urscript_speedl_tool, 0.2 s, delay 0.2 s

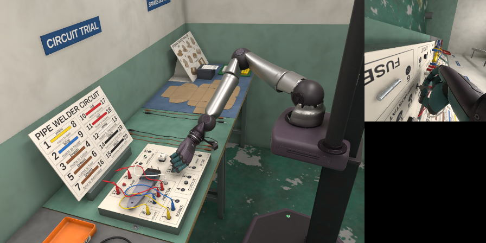R -95 750 931, -80 60 0, 0 0 -100, 0, tips 18 35 106, 19 56 108, 7 45 63, -10 43 56, -22 42 51. Base. Camera 1591, -3 50 87, 100 7 0

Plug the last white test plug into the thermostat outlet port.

speedl(in_tool([0.005, -0.006, -0.001, 0.01, 0.37, -0.01]), a=5)
rq_move(255)
set_thumb([-0.006, 0.001, -0.002])
set_index([0.000, 0.000, 0.000])
set_middle([0.000, 0.000, 0.000])
set_ring([0.000, 0.000, 0.000])
set_little([0.000, 0.000, 0.000])
set_base([0.000, 0.000, 0.00])
